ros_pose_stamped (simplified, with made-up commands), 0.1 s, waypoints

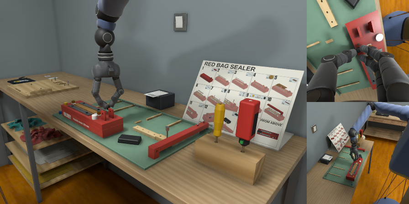R 619 -60 114, -1 -1 -100, -97 22 1, 6, tips 0 -15 176, 15 14 178, -15 13 177. Camera 260 -917 406, 54 79 -30, 82 -57 0
pose: {position: {x: 0.6194, y: -0.0603, z: 0.1142}, orientation: {x: 0.623, y: -0.782, z: -0.003, w: 0.007}}
gripper: {position: 0.0060}
thumb: {thumb_x: 0.0000, thumb_y: -0.0150, thumb_z: 0.1760}
index: {index_x: 0.0152, index_y: 0.0144, index_z: 0.1781}
middle: {middle_x: -0.0152, middle_y: 0.0126, middle_z: 0.1770}

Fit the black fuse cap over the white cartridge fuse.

pose: {position: {x: 0.6165, y: -0.0693, z: 0.1092}, orientation: {x: 0.622, y: -0.783, z: -0.003, w: 0.009}}
gripper: {position: 0.0025}
thumb: {thumb_x: 0.0000, thumb_y: -0.0130, thumb_z: 0.1754}
index: {index_x: 0.0152, index_y: 0.0117, index_z: 0.1772}
middle: {middle_x: -0.0152, middle_y: 0.0124, middle_z: 0.1769}
